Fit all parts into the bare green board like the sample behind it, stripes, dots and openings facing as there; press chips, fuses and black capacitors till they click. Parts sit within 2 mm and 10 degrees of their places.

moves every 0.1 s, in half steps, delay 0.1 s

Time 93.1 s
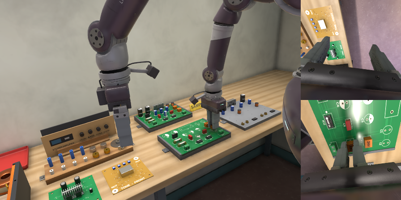C521 R553618449500600500453500588015e572496434 L477570366501600500514500401094e525469339

R501506499
R501506499
R501504499
hold
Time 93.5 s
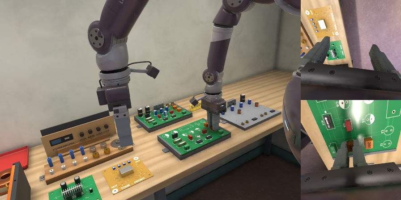C521 R553620449500600500453500588015e572497434 L477570366501600500514500401094e525469339

hold
R501500499500502500510
R501500499500502500508
hold
hold
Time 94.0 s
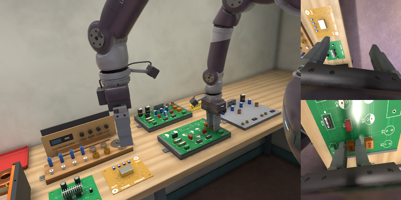C521 R553620449500600500454500589023e572497434 L477570366501600500514500401094e525469339

R501488499
R501472499
R510464509
R529470524
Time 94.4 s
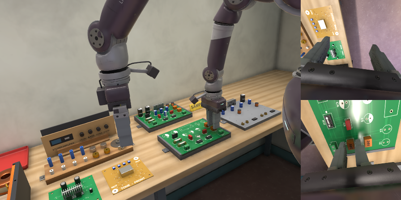C521 R554616449500600500454500589023e573494433 L477570366501600500514500401094e525469339

R552482544500500500505
R571492559
R581498571
R586500575
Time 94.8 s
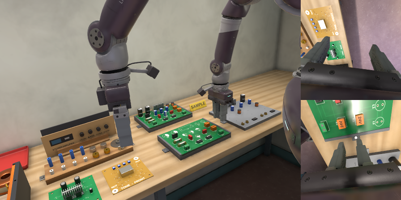C521 R565614459499600500454500589028e580492438 L477570366501600500514500401094e525469339

R586500575
R587498574
R584498571
R580500567
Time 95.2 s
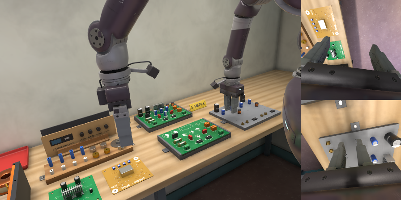C521 R584614476499600500454500589028e596493450 L477570367501600500514500401094e525469339

R565512556
R547530540
R525538523
R512538508
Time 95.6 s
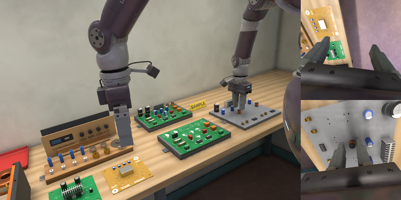C521 R594619486500600500454500589028e602499456 L477570367501600500514500401094e525469339

R503526500
hold
R501500499
hold
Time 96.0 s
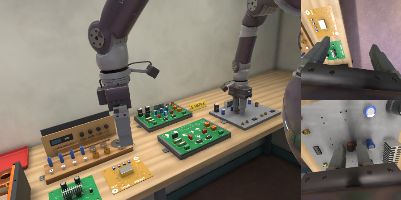C521 R595623486500600500454500589028e602502458 L477570367501600500514500401094e525469339

hold
R500498497501500501472
hold
hold
hold
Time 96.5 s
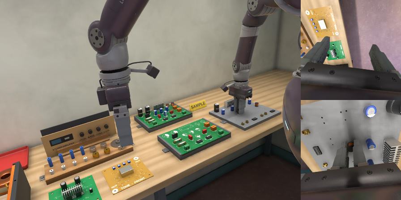C521 R595623486500600501454499589015e602502458 L477570367501600500514500401094e525469339

R501488499
R501474499
R490466496500496500500
R471468487500490500500
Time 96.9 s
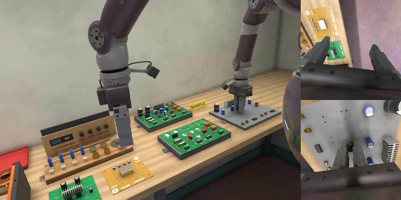C521 R594619486500600501453499588015e602499456 L477570367501600500514500401094e525469339

R447474478500472500500
R423482468500444500500
R409490463500420500500
R402494462499408501500
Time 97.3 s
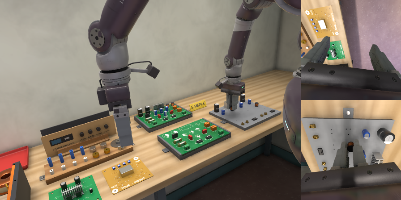C521 R582615481500600501431499572015e596496453 L477570367501600500514500401094e525469339

R401498461499404501500
R401498461499402501500
R402500459499402501500
R402500462499402501500
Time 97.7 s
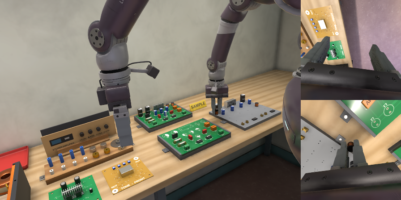C521 R559615473500600501400500503015e579497446 L477570367501600500514500401094e525469339

R409504463499414501500
R418504468499434501500
R439508474499460501500
R462512485500482503500
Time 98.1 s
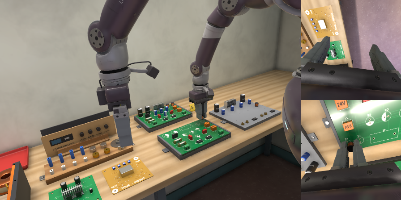C521 R543616467500600500409500458015e571499442 L477570366501600500514500401094e525469339

R483512492
R494506497
R500500497
hold
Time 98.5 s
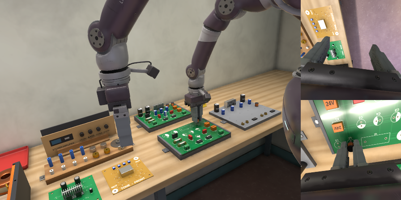C521 R539618466499600500411499454015e568502441 L477570366501600500514500401094e525469339

hold
R501500499
R500502500
R500502500
R501502499
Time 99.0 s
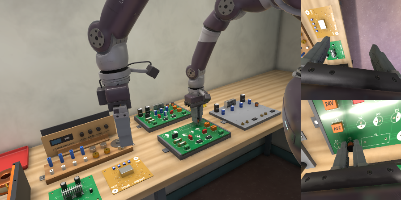C521 R539619466499600500411499454015e568502441 L477570366501600500514500401094e525469339

R501506499
R501508499
hold
R501500499
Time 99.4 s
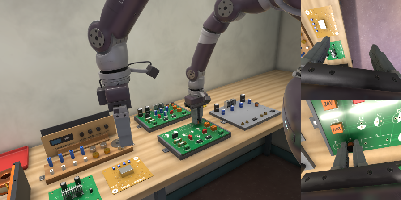C521 R539620465499600500411499454015e567503441 L477570366501600500514500401094e525469339

hold
hold
R501498499500500500510
R501498499500500500508
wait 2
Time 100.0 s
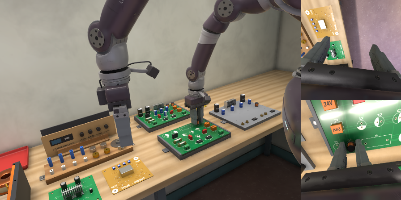C521 R539620465499600500411499454023e567504441 L477570366501600500514500401094e525469339

R501488499
R503470500
R514452505
R539444514
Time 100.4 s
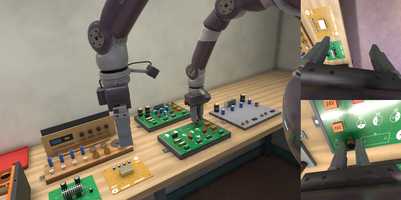C521 R540615466499600500411499454023e569499441 L477570367501600500514500401094e525469339

R566454525500500500505e550462508
R591474537e556474519
R605490545e559484530
R610496546e560490533
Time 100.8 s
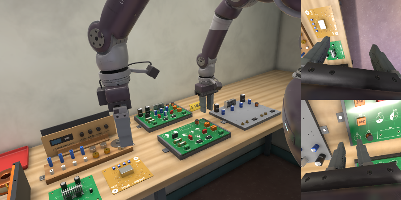C521 R557608473498600500411499454028e581492444 L477570366501600500514500401094e525469339

R611500544500500497500e561496531
R611500544e562498530
R611498544e562500530
R613498546e564502528
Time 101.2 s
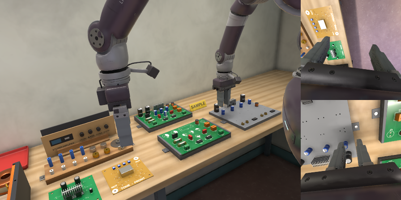C521 R580609483499600500411499454028e594492450 L477570367501600500514500401094e525469339

R613498546e565504527
R610500546e563508525
R611500544e563512525
R611500544e566514522
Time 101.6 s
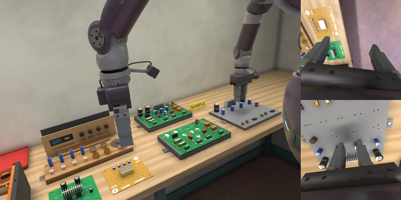C521 R599609491499600500411499454028e605492454 L477570367501600500514500401094e525469339

R605504542e562522521 Le500500500
R594514537
R569530528
R539552514
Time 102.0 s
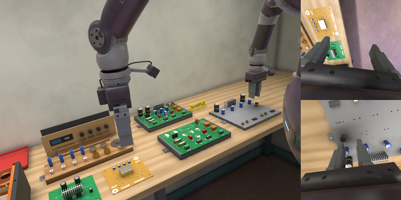C521 R621612500499600499411499454028e620498460 L477570367501600500514500401094e525469339

R516558506
R504550498
R501530499
R500512497
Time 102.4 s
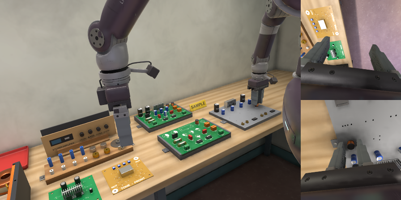C521 R623622501500600499411499454028e621505463 L477570367501600500514500401094e525470339

hold
hold
R501498499
R501498499500498500472
hold
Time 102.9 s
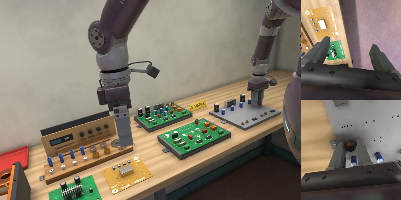C521 R623623501500600500411500454028e621507463 L477570367501600500514500401094e525469339

R501498499500500500500
hold
R500488497
R498472496
R484460491500496500500
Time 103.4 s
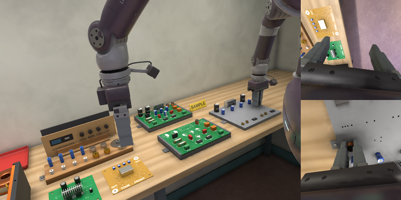C521 R623621501500600500412500453015e621505462 L477570367501600500514500401094e525469339

R462454482500490500500
R436458472500478500500
R418470463499458501500
R406484458499442501500
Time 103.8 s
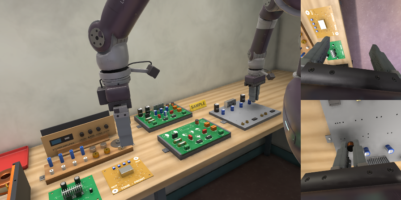C521 R613613497500600500417501444015e613497458 L477570367501600500514500401094e525470339

R402492456499432501500
R400496455499428501500
R400498455499426501500
R400498458500426503500
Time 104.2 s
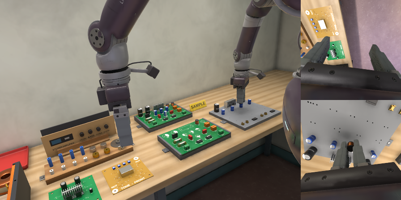C521 R593612488501600500453500412015e600494454 L477570367501600500514500401094e525469339

R400498458500426503500
R402498456500428503500
R400500455499428501500
R400500458499430501500
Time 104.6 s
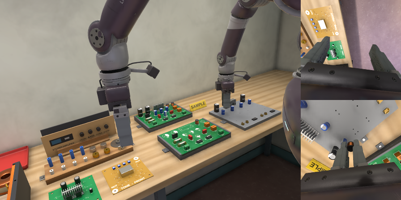C521 R572612480500600500503500400015e587494449 L477570367501600500514500401094e525469339

R400504458500436503500
R408510459500450503500
R421516465500468503500
R444522476499484501500
